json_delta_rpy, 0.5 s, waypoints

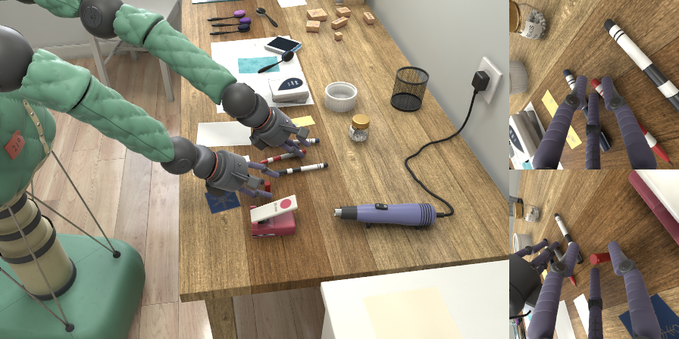R 769 -35 784, 68 36 -63, 13 -91 -39, 44. L 840 113 771, 57 28 -77, 4 -95 -32, 23. Camera 857 -763 1531, -11 71 -69, 99 12 -3

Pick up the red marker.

{"right": {"position": {"x": 2.8, "y": 1.2, "z": -3.4}, "rotation": {"roll": 0.0, "pitch": -0.1, "yaw": 0.0}, "grip": 0.04}, "left": {"position": {"x": 3.0, "y": 0.3, "z": -3.6}, "grip": 0.00}}
